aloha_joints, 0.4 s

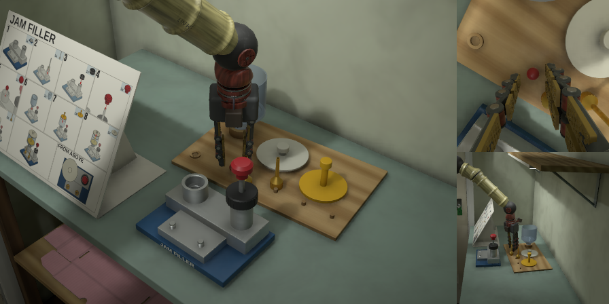R joints -5 63 22 47 9 43 123, 817 100 54, 8 11 -99, 82 -57 0, 35. Torso joints 411. Camera 282 -686 810, 44 66 -62, 83 -55 0
[-0.088, 1.104, 0.378, 0.824, 0.157, 0.748, 2.149, 0.27, 0.411]

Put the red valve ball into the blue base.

[-0.091, 1.147, 0.370, 0.795, 0.158, 0.740, 2.151, 0.27, 0.411]
